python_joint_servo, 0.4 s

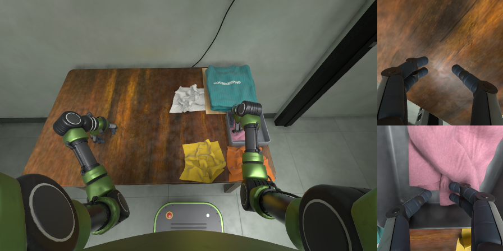R joints 6 10 87 11 -64 159, 572 -253 23, -9 -3 -100, -97 -22 9, 32, tips 0 -25 145, 12 24 147, -12 24 147. L joints 33 4 105 39 -97 100, 479 403 92, 8 9 -99, 60 -80 -2, 44, tips 0 31 146, 12 -30 147, -12 -30 147. Torso joints 621. Base. Head 0 60. Camera 99 1 859, 50 0 -87, 0 -100 0
right.servo_j([0.097, 0.166, 1.524, 0.199, -1.115, 2.782])
right.gripper.move(0.032)
right.move_thumb(0.000, -0.025, 0.145)
right.move_index(0.012, 0.024, 0.147)
right.move_middle(-0.012, 0.024, 0.147)
left.servo_j([0.577, 0.071, 1.828, 0.675, -1.692, 1.749])
left.gripper.move(0.044)
left.move_thumb(0.000, 0.031, 0.146)
left.move_index(0.012, -0.030, 0.147)
left.move_middle(-0.012, -0.030, 0.147)
torso.move(0.621)
base.move(0.000, 0.000, 0.000)
head.move(-0.001, 1.049)

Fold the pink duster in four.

right.servo_j([0.092, 0.185, 1.492, 0.194, -1.110, 2.786])
right.gripper.move(0.017)
right.move_thumb(0.000, -0.017, 0.145)
right.move_index(0.012, 0.016, 0.147)
right.move_middle(-0.012, 0.016, 0.147)
left.servo_j([0.576, 0.072, 1.829, 0.675, -1.693, 1.750])
left.move_thumb(0.000, 0.030, 0.146)
left.move_index(0.012, -0.030, 0.146)
base.move(0.000, 0.000, -0.001)
head.move(0.002, 1.049)
